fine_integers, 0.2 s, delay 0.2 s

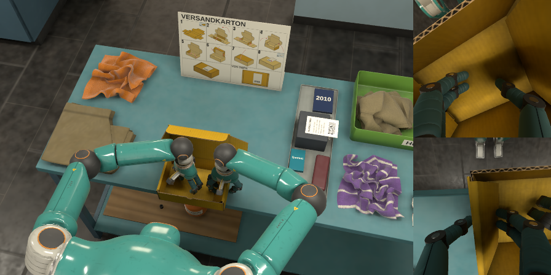R 452 -115 835, -1 2 -100, -1 100 2, 38, tips 0 -23 145, 12 32 147, -12 33 146. L 458 21 820, 0 0 -100, 53 85 0, 46, tips 0 32 145, 12 -32 147, -12 -31 146. Base. Camera -241 -281 2287, 52 16 -84, 22 -97 -5
45211,-11549,83464,105,-31327,-314,3813,0,-2289,14526,1152,3192,14695,-1151,3276,14629,45808,2053,81950,-8605,-30173,-29,4616,0,3194,14549,1152,-3162,14656,-1152,-3101,14645,0,0,0

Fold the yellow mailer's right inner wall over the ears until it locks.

45329,-11829,82796,88,-31335,158,3098,0,-1602,14524,1152,3108,14641,-1151,3259,14625,45578,2068,80697,-8615,-30117,-389,5495,0,3174,14548,1151,-3455,14856,-1152,-4582,14844,-1,-8,0
